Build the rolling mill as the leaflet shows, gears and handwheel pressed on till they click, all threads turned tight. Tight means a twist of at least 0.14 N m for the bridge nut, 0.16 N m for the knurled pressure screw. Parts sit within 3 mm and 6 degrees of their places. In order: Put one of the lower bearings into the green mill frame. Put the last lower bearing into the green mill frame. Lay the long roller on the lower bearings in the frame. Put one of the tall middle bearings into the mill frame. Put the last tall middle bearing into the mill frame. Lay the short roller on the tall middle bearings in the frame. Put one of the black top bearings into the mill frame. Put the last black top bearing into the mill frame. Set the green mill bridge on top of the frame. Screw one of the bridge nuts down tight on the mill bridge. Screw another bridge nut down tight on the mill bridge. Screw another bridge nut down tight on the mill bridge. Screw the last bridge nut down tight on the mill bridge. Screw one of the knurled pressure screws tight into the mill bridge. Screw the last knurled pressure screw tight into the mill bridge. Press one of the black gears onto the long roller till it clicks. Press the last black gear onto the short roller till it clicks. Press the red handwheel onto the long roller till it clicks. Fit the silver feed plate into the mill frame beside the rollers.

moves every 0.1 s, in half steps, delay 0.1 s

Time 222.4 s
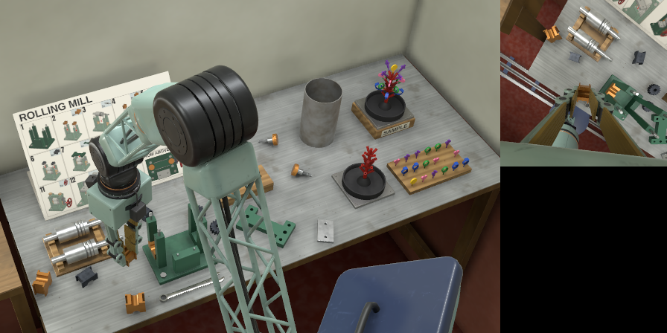C548 R446864513498600499562502578028e495693449

R579442564501526494500
R586456569501528494500
R590476576501528494500
R592490575502528496500
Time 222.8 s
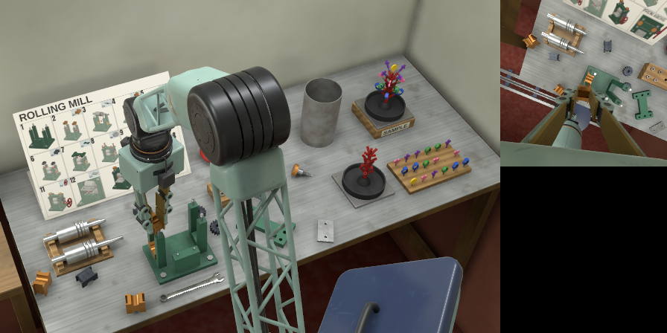C548 R463851527498600499576502565028e506690447

R585500572504528495500
R574510560504526495500
R550532543504518495500
R529554524502508496500
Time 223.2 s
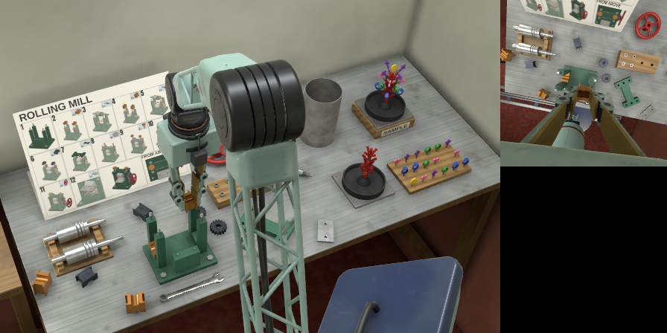C548 R481850541498600499588503548028e512692455

R511556509
R503542500
R499522498503500498500
hold
